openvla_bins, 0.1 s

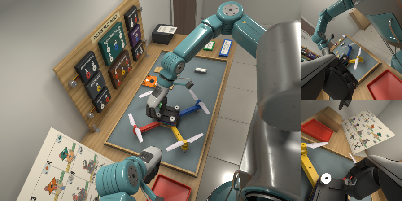R 32 56 849, 11 65 75, -78 53 -34, 14, tips 15 32 124, 24 62 126, 6 61 125. L 11 212 607, 11 65 75, -39 72 -57, 0, tips 21 -44 80, 17 -47 124, 6 -43 74. Base. Camera 778, -11 -65 -75

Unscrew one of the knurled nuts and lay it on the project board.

128 128 128 125 110 106 1 128 128 128 128 128 128 128 128 128 128 128 128 128 128 128 0 128 128 128 128 128 128 128 128 128 128 128 128
